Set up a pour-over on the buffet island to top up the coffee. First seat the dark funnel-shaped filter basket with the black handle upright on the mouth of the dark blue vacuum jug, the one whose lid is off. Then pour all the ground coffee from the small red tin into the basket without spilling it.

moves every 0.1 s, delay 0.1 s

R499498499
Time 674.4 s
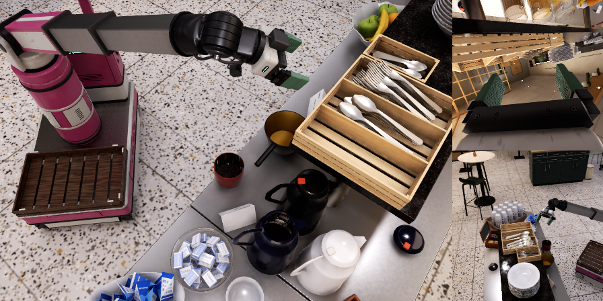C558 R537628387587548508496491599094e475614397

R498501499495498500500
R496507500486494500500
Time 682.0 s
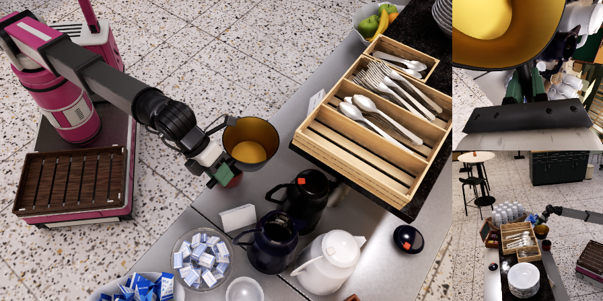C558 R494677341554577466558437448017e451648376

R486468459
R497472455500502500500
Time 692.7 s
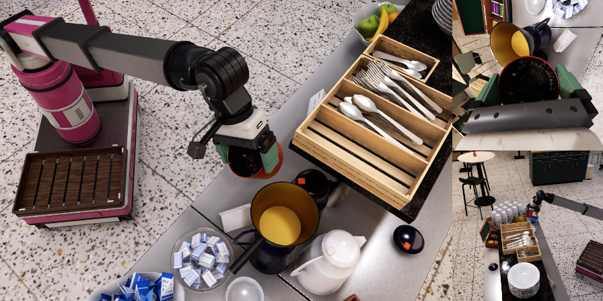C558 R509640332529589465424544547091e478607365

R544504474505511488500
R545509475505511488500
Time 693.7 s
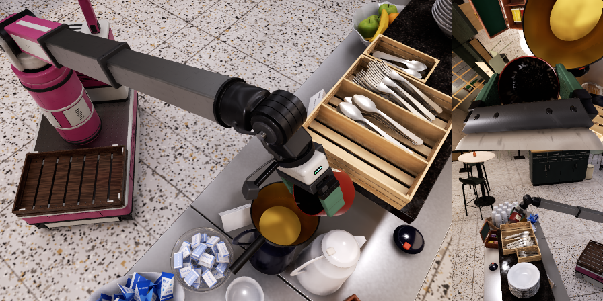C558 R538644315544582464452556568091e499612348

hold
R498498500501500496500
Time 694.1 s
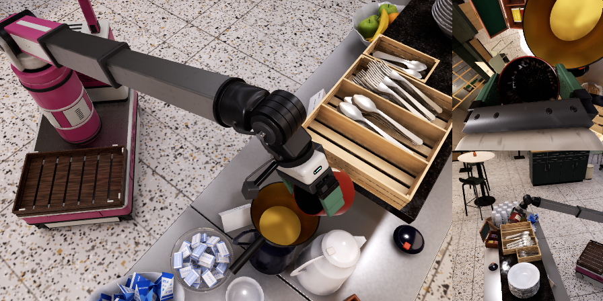C558 R538644315545582464453556568091e498613348

R499501500504500484500
R498502500504500482500
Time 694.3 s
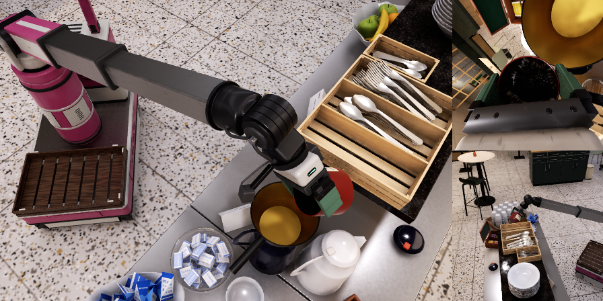C558 R538644315552578466458559569091e495615348

R497502500504500481500
R497501499505500481500
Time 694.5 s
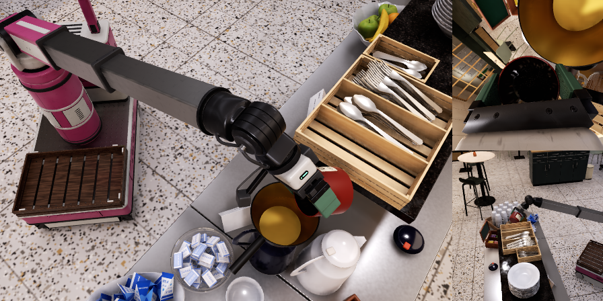C558 R538645315562572468465562571091e490618347

R497500499505500481500
R496499499504500481500
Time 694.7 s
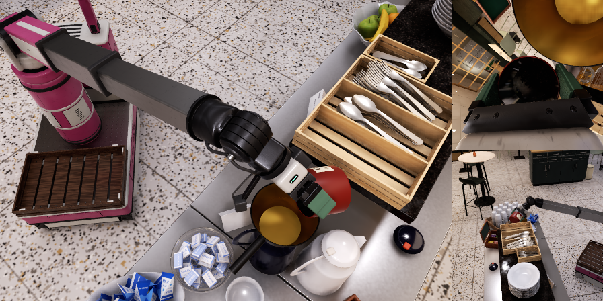C558 R537646315571564470474563573091e485623346

R495497499504500481500
R493496498504500481500
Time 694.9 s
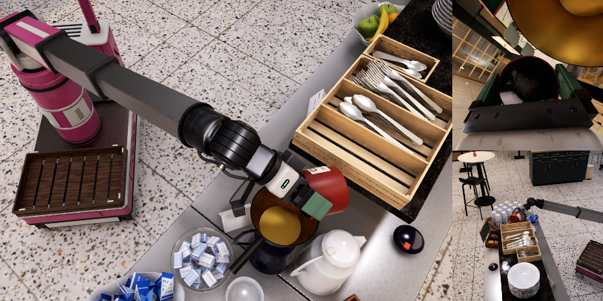C558 R537646315579554472482564575091e481627346

R492497498504500482500
R493498498504500483500
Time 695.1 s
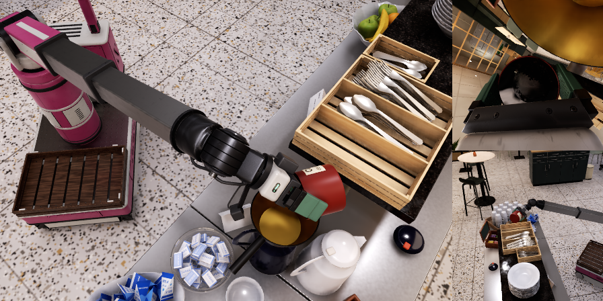C558 R536645315586544473491564577091e477631345

R494498499504500484500
R494497499503500486500
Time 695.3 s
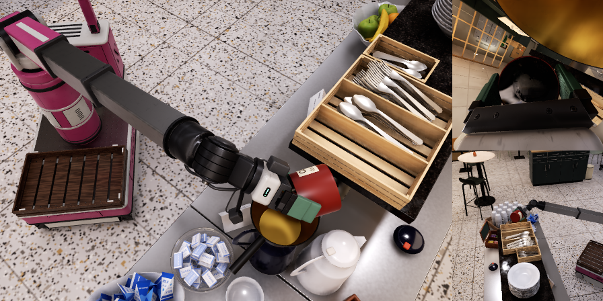C558 R535645315591534474499562578091e474636344

R494497499503500487500
R495497498503500488500
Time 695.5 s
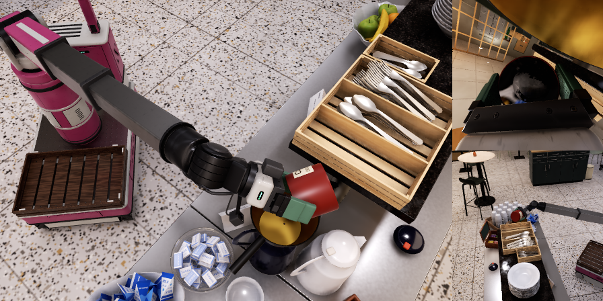C558 R534645315594525475505560580091e471640344

R495497498503500488500
R494496498503500489500
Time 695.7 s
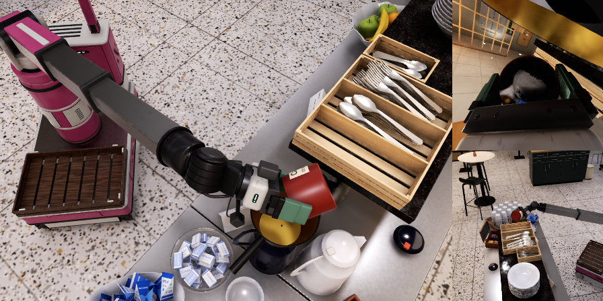C558 R533645314595517476510558581091e469643344

R494495499502500489500
R495494499502500488500
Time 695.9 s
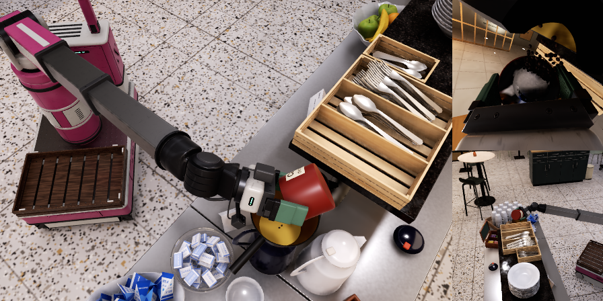C558 R532645314597510476515555582091e468646343

R495493499503500488500
R495493499503500488500
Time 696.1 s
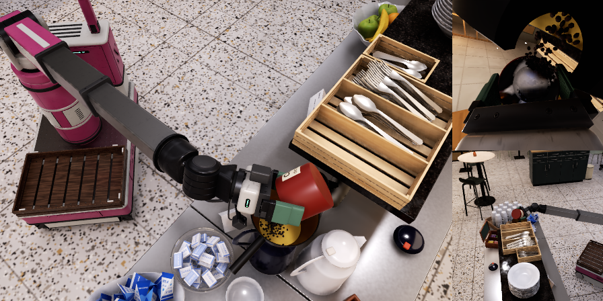C558 R531644314597502476519552583091e467649343

R495492499503500488500
R495492499503500487500
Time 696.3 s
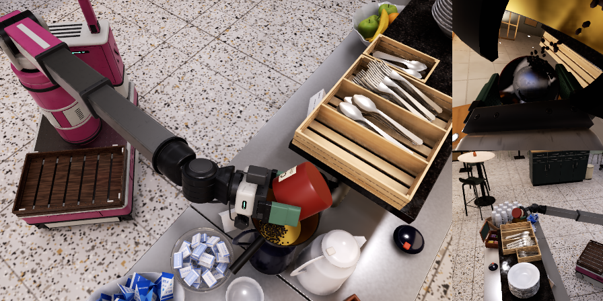C558 R530642314597493476525548584091e466652343

R494490499503500486500
R494490499503500485500
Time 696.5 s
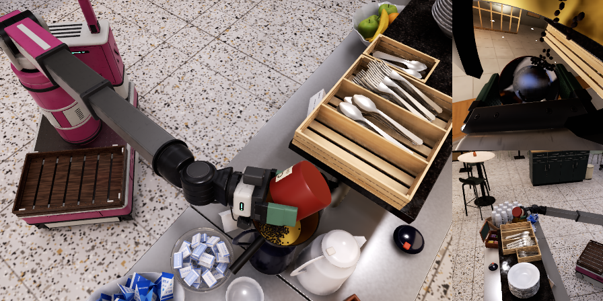C558 R529641314596486476528545585091e466653343

R494489499503500485500
R495491499503500487500
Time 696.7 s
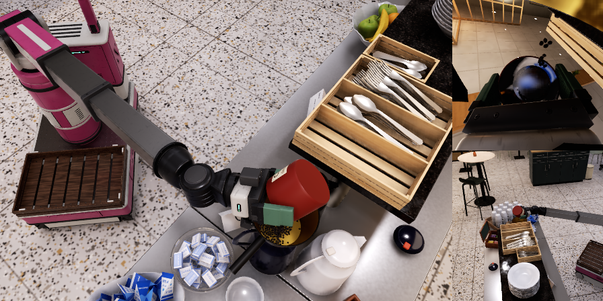C558 R528639313594477475532540586091e466656343

R496493499502500491500
R497496499501500495500
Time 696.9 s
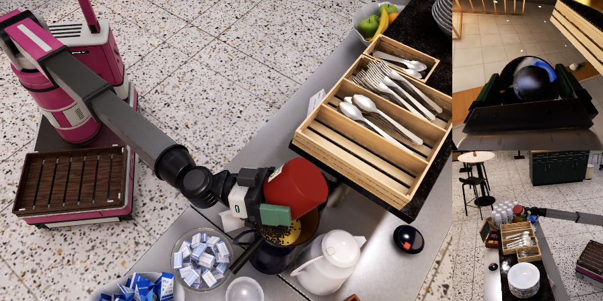C558 R527638313591468475536535587091e466658343

hold
hold
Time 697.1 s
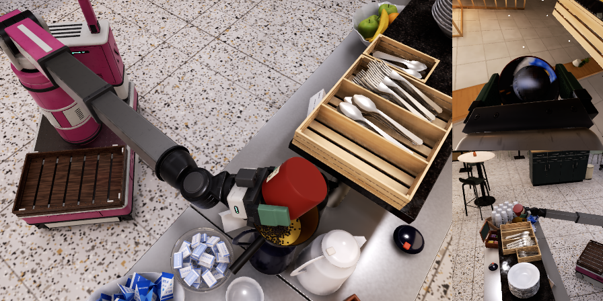C558 R527637313590465474537532587091e466659343

hold
hold
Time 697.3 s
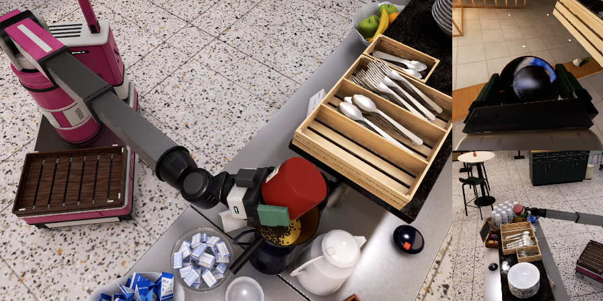C558 R527637313590465474537532587091e466659343

R502497500499500506500
R504496501498500512500
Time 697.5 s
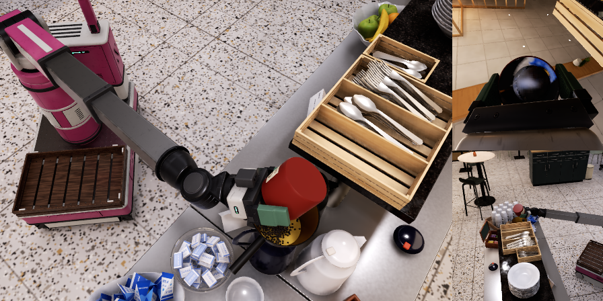C558 R527637313591467475536534587091e466658343

R506494501496500519500
R507494502495500523500
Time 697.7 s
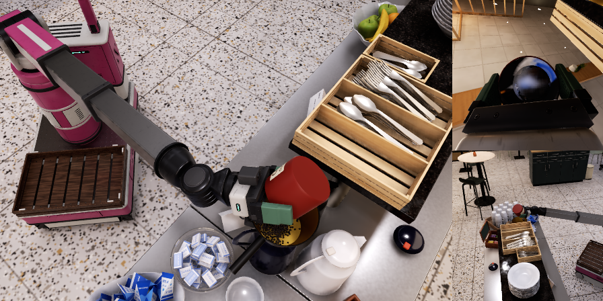C558 R528637313593475475533538586091e466656343

R507494502494500526500
R507497504494500528500
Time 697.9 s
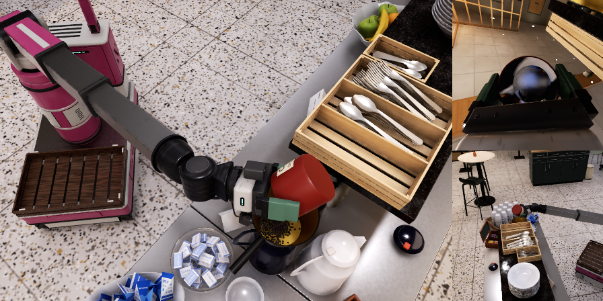C558 R530635314597490476526547585091e466648343

R503498507493499528500
R498501510493497528500
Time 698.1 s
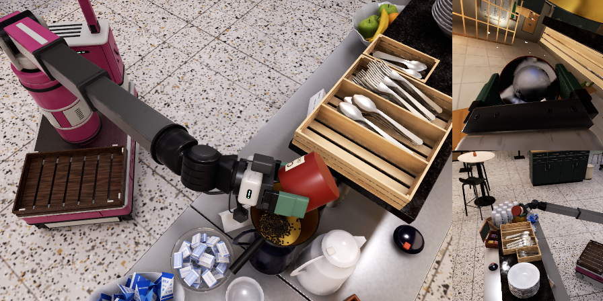C558 R532635315596513476512556582091e468636344

R490503516493495528500
R484506522492494527500
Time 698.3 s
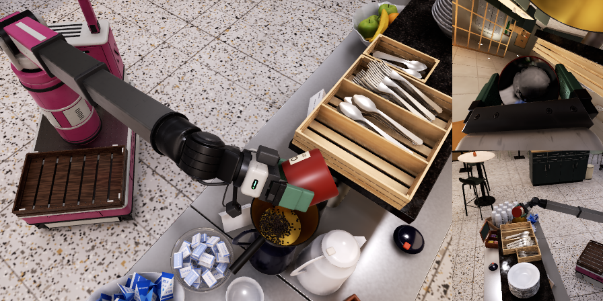C558 R531636317594527478502560580091e469632345

R474509531491492526500
R467513537491490525500
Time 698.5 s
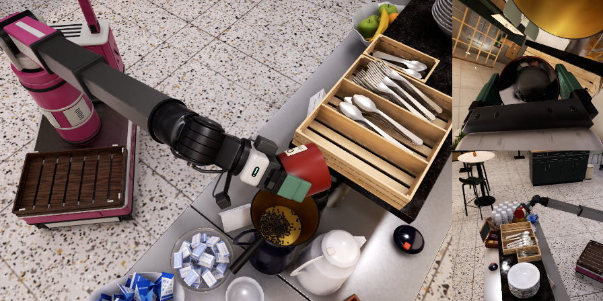C558 R528637323588543480486564576091e468626348

R465519540491488524500
R467524539490488524500
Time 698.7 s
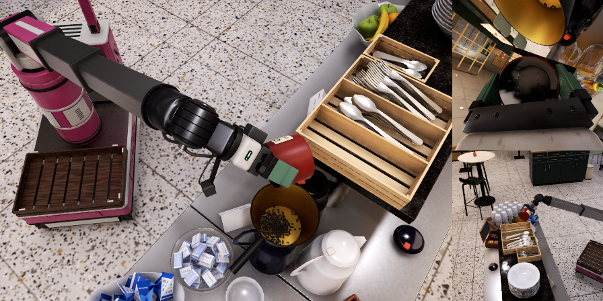C558 R519642333578560484465564568091e464621357

R472531535489487523500
R476537531488487523500
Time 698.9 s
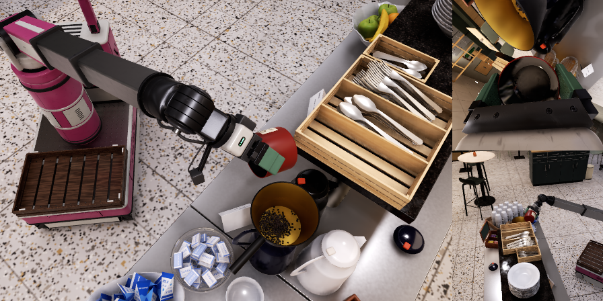C558 R513648340568571485448562559091e463622364

R480543526487487522500
R483547524486488521500
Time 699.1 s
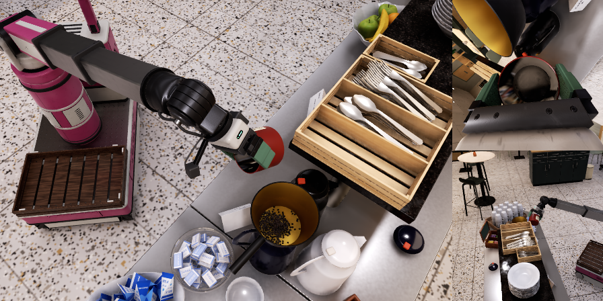C558 R510655345560578484437558551091e463624367

R486548522485488520500
R488547522484488520500
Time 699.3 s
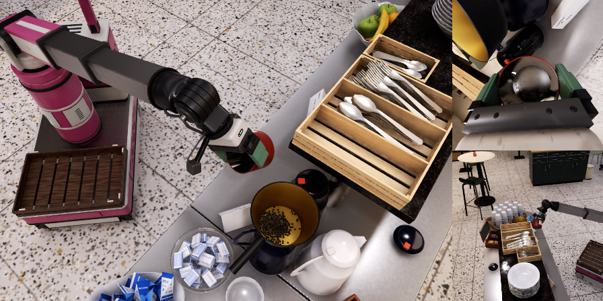C558 R506665350549585481425553539091e464630373

R489545522483488519500
R490541521482488519500
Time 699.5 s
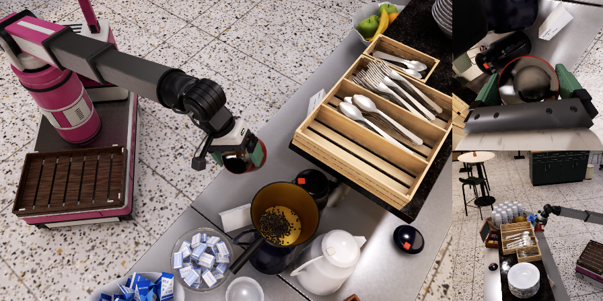C558 R504675354539589474415545526091e466638380

R491539521481487518500
R492536520481487517500
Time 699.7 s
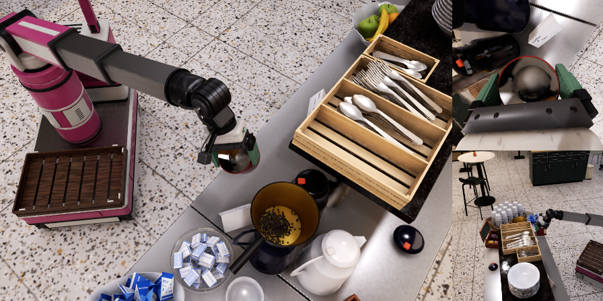C558 R503684359529589466407535513091e468646388

R493534520480488515500
R494534519479488514500
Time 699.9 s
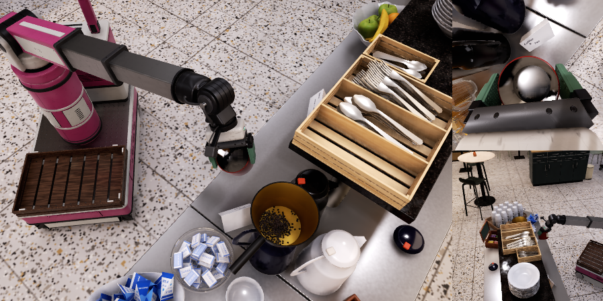C558 R501692363522587456403525500091e470654397

R494538519479488513500
R494542517480489512500
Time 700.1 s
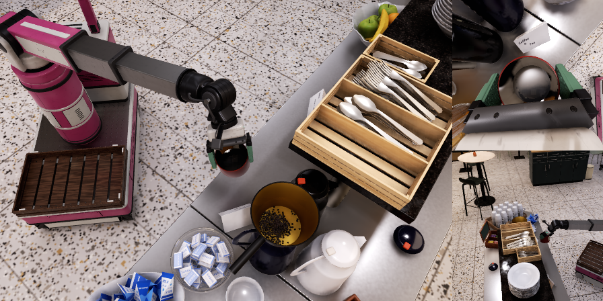C558 R500702368518579442402511485091e471668410

R495543511485492508500
R497540506492495504500
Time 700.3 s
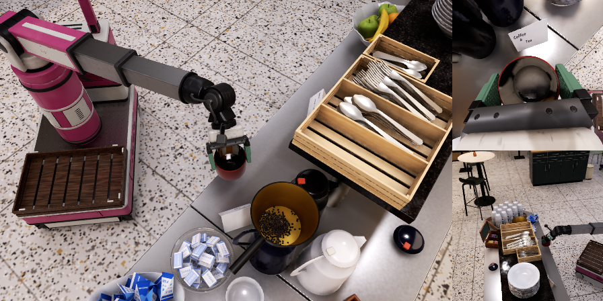C558 R499709370516574435402503479091e470674414

R499531502
R499521500
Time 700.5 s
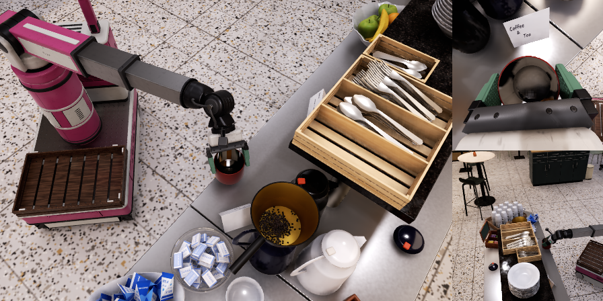C558 R499717371517572432403500477091e469684417

R499509500
R499503500
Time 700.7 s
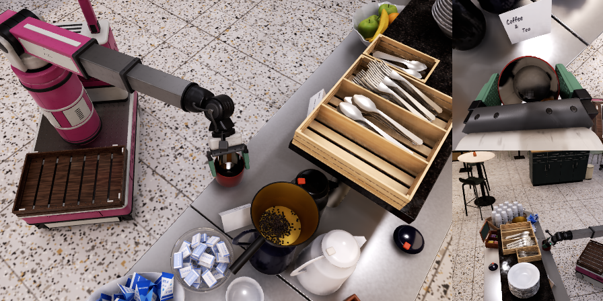C558 R499721371517572432403500477091e469688418

hold
hold
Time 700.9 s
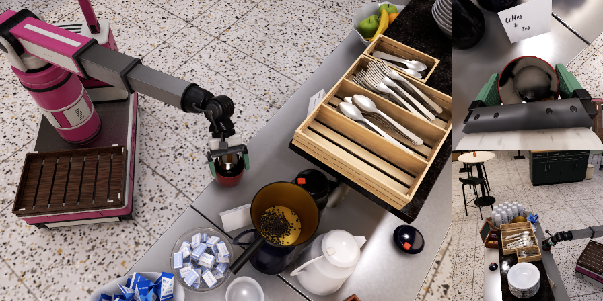C558 R499721371517572432403500477091e469689418

R499499499500500500510
hold
R498497502
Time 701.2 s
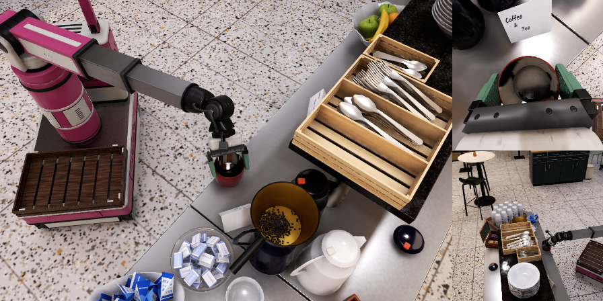C558 R499721371516571432403500477091e470689418

R497493509
R495487518
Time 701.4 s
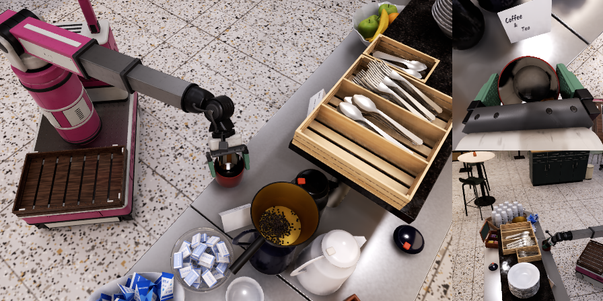C558 R499721372516571432403500477094e469689418

R493482525
R492476528
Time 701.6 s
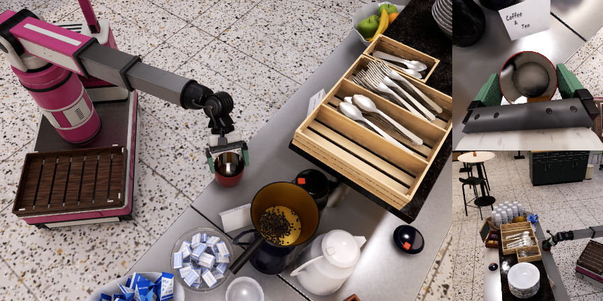C558 R498718376516572432403500477094e468686424

R492468529
R493463527
